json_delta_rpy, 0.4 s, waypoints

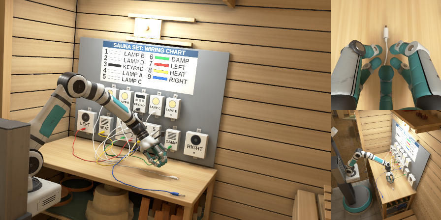R 581 -371 63, 1 -67 -74, -59 59 -55, 25, tips 0 -24 147, 24 -8 147, 9 13 146, 13 -17 93, -16 -5 147. Base. Camera -893 -927 609, 92 35 -17, 37 -92 11

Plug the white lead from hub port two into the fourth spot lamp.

{"arm": {"position": {"x": 0.8, "y": -49.7, "z": -23.9}, "thumb": {"thumb_x": 0.0, "thumb_y": -0.1, "thumb_z": 0.0}, "index": {"index_x": 0.2, "index_y": 0.2, "index_z": 0.3}, "middle": {"middle_x": 0.2, "middle_y": -0.5, "middle_z": 0.0}, "ring": {"ring_x": 0.0, "ring_y": 0.0, "ring_z": 0.4}, "little": {"little_x": -0.3, "little_y": -0.1, "little_z": -0.9}}}
